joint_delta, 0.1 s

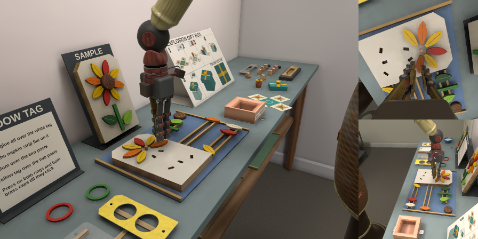R joints -30 44 22 77 -1 36 -53, 606 325 75, 0 -1 -100, 99 -12 0, 14. Torso joints 327. Camera 68 814 465, 62 -66 -43, -74 -68 -3

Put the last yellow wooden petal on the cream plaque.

R503449522557497473320516
